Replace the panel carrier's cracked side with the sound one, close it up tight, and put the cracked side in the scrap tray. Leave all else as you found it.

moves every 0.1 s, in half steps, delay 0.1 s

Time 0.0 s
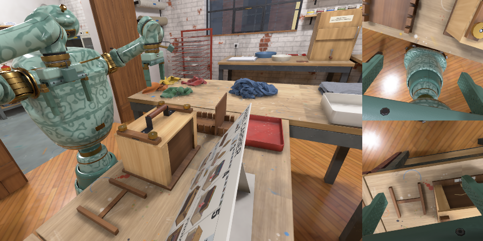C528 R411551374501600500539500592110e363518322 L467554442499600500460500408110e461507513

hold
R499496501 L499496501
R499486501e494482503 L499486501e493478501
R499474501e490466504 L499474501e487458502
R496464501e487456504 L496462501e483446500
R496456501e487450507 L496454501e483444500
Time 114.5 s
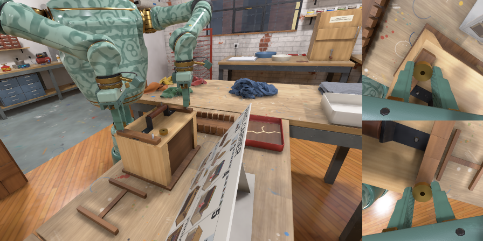C528 R450566363500600500507500400026e384480356 L500567401500600500488500401026e523483464

R500512500 L500512500
R500508500500508500500 L500508500500508500500
R500504500500550500500 L500504503500548497500
R500504500499596501500e513478507 L500502503501594499500
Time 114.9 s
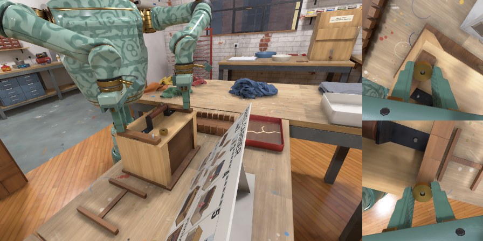C528 R450568363500600500501500400026e385481356 L500569401500600500482500402026e523484463

R500504500499618501500e511484506 L500504503503616500500
R499504499500622503500 L500504503503622500500
R499504499500622503500e503504500 L500504503503624500500
R499504499499624501500e497510497 L500504503503624500500
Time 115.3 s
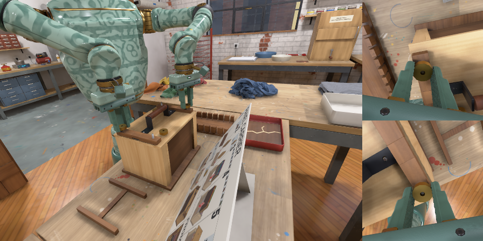C528 R450568363500600500427501432026e386477357 L500569401500600499415500448025e524489465

R499504499499624501500 L500504503503622497500
R499504499500622503500e503504500 L500504503503622497500
R499504499500622503500 L500504503501622499500
R497504500500624503500e503504500 L500504503503622497500
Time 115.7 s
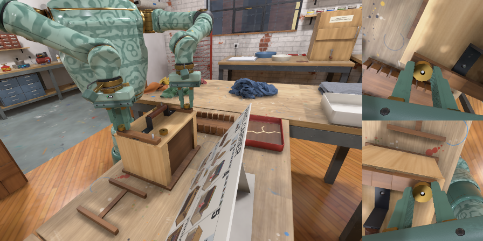C528 R450569363501600500401501514026e386478357 L500569401500600500406500533025e525494466

R497504500500624503500e503504500 L500504503503622497500
R497504500500624503500e503504500 L500504503503624497500
R497504500500622503500e503504500 L500504503501622499500
R497504500500622503500e503506500 L500504503501622499500
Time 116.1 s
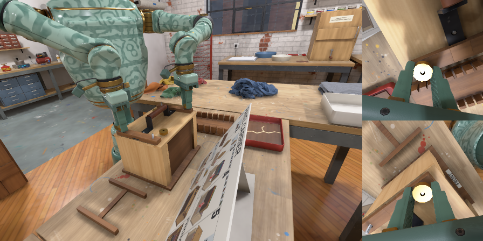C528 R450569363501600499449501586026e386477357 L501569401500600500466500594025e525499467

R497504500500624503500e503506500 L500504503501624499500
R499504501501624501500e499506499 L500504503503624497500
R499504501501624501500 L500504503503624497500
R499504501501624501500e503502500 L500504503501624499500
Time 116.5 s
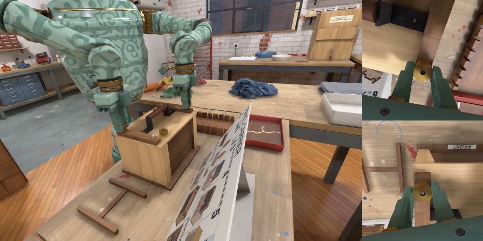C528 R450569363501600499535500594026e386478357 L501569401501600500552500585025e524503468

R499504501500624503500e503504500 L500504503501624499500
R499504501500624503500e499506499 L500504503503622497500
R499504501500624503500e499506499 L500504503503624497500
R499504501501616501500 L500504503501616499500
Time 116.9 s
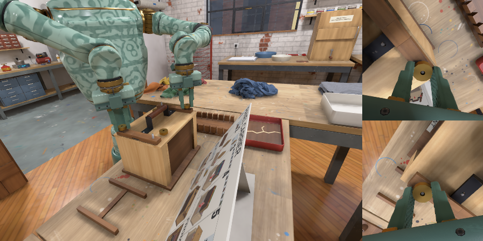C528 R450569363500600500595500531026e387478357 L500569401500600499599500513025e524507469

R499504501500574500500e500500500 L500504503501574499500
R499504501500522500512 L500504503501522499513
R499502501500460500500 L501502504501458499500
R500498500500412500500 L500496503500410500500
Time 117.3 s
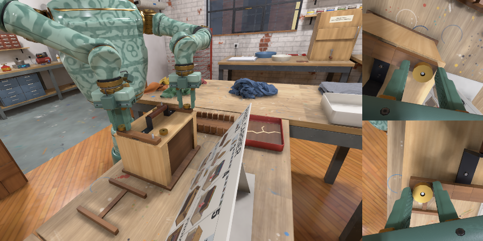C528 R450569363500600500600500494038e386478357 L500570401500600500597500474038e523510470

R500496500501388499500 L499494501500388500500
R497498500501386499500 L499498501500384500500
R497498500500384497500 L500498500500382500500
R500498500499386499500e494518497 L500498500500384500500
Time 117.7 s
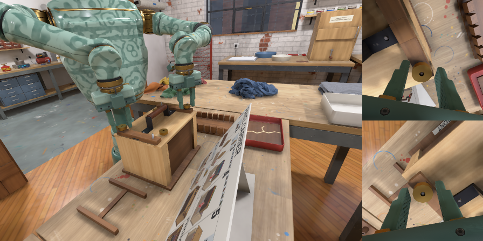C528 R450569363500600500575500566038e384483356 L500569401501600500586499552038e524506469

R500500500499384499500 L500498500499384499500
R501500501501386499500 L499500501497384500500
R499500501501386499500 L499500501499384501500
R499500501499386499500 L500498500499384501500
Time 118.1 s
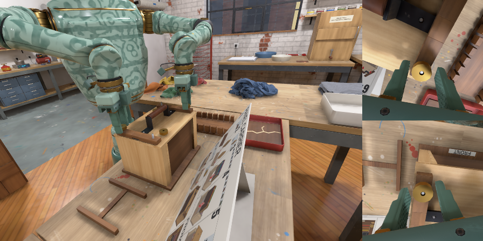C528 R450569363500600501500499600038e382488355 L500569401501600500517500599038e524502468

R500500500499388499500 L500498500500386500500e500472492
R500500500500386500500 L499498501500384500500
R500498500501384499500 L500498500499382501500
R499498501501386499500 L499500501499386501500
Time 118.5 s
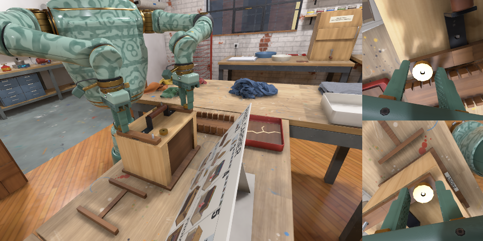C528 R450569363500600500426500567038e380493355 L500569401501600500437500578038e524497467

R499500501500386497500e494516500 L500500500499384501500
R500500500499388499500 L499498501499384501500
R500500500499384499500 L499498501499382501500
R500500500501386499500 L499498501500386500500
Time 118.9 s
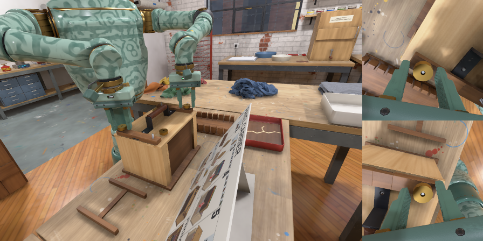C528 R450569363500600500400500491038e379497355 L500569401500600500400500504038e524493466

R497500500501386499500 L500498500500384500500
R497498500499386499500 L500498500499384501500
R500498500499386499500 L500498500499384501500
R501500501501386499500 L499500501499384501500e494470492
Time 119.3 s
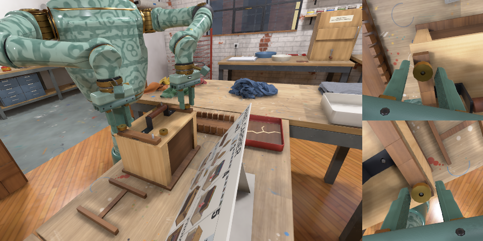C528 R449569363500600500440500420038e378501355 L500569401500600500431500428038e524489465

R501500501501384499500 L500500500497384500500
R499500501500394500500 L500498500497394500500
R499500501500432500500 L499498501500432500500
L499498501500472500500
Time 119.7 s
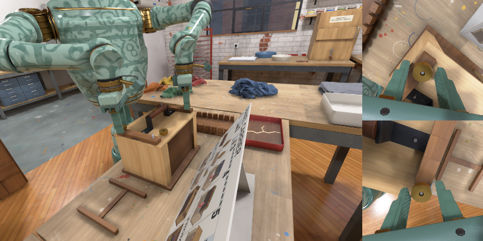C528 R450569363500600500514500401038e377505356 L501569401500600499502499400038e523483463

hold
R500498500500500500500
hold
hold
R499500504499548499478 L500500500501550501478
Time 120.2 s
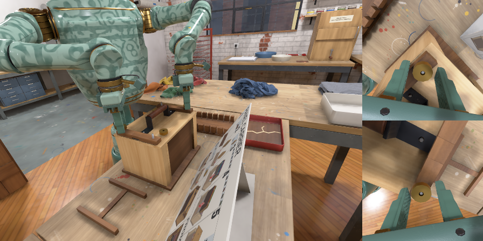C528 R450569363500600500519500402038e377506356 L500569401501600500508500400038e522482463

R499500504499596499500 L500500500501598501500
R499498501500616500500e503474494 L499500501500616500500
R499498501500616500500 L499500501500616500500
R499498501500618500500 L499500501500618500500
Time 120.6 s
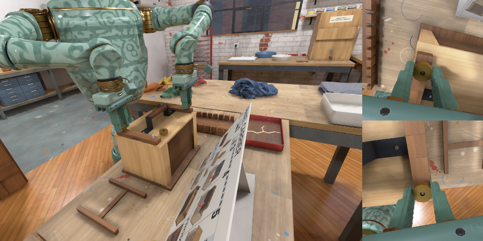C528 R450569363501600500455500411025e377503356 L500569401500600500444500417026e523486464

R499498501501618501500 L499500501501618499500
R499500501501620501500 L499500501501618499500
R499500501500616503500 L500500503501616499500
R499500501500616503500 L500500503501618499500
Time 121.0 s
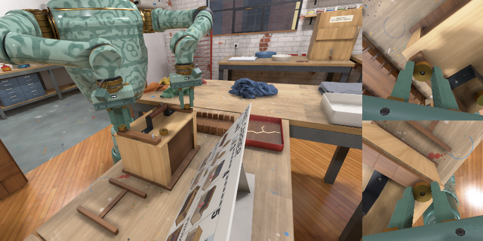C528 R450569363501600500403501476025e378499355 L500569401499600500401499487026e524492466

R499500501500618503500 L500500503501620499500
R499500501500618503500 L500500503501616499500
R497500503500618503500 L500500503501616499500
R497500503500618503500e508472500 L499500501500618500500
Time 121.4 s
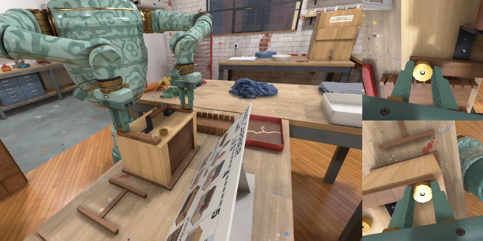C528 R450569363501600499419501558025e379495355 L500569401500600501426499567025e525497467

R497500503501618501500 L499500501500618500500e500514503
R497500503503618503500 L499500501500618500500
R497500503503616503500 L499500501500618500500
R497500503503618503500 L499500501501618499500
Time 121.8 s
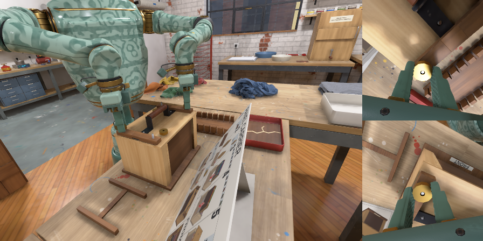C528 R450569363501600499491501600025e380490355 L501569401500600500503500600025e525500468

R497500503503618503500 L499502501501618499500
R497500503503618503500 L499502504501616499500
R497500503501618501500 L499502504501618499500
R497500503501618501500e516470507 L499502504501618499500
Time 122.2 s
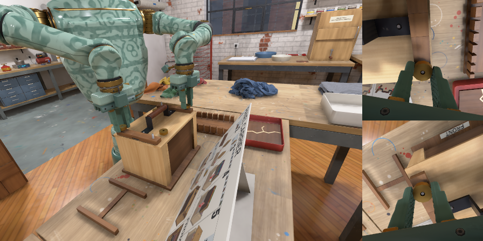C528 R450569363501600500570500571025e382485355 L501569401500600500578500563025e524505469

R497500503501616501500 L499502504501618499500
R497500503500616503500 L499502504501616499500
R497500503500610503500 L499502504501610499500
R497500503501570501500 L499502504501568499500
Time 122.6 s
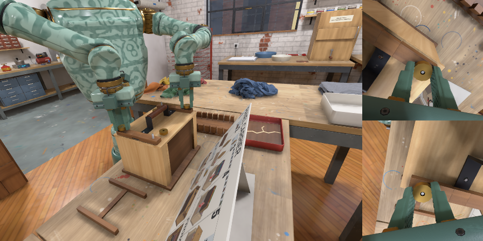C528 R450569363501600500600499494025e385479357 L500569401500600500598500482025e523509469

R497500503501518501513 L500502503501518499513
R497500503501456501500 L500502503501456499500
R500498503500408500500 L500502503500408500500
R501498501500386500500 L499498501499386499500
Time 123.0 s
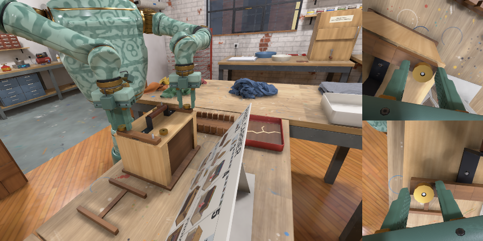C528 R449569364500600500600500497038e386478357 L500570401500600500599500485038e523510470

R500500500500384500500 L500498500500384500500
R500500500500384497500 L500498500500384500500
R500500500500382497500 L500498500500382500500
R499498501500382497500e494520497 L499498501500382500500
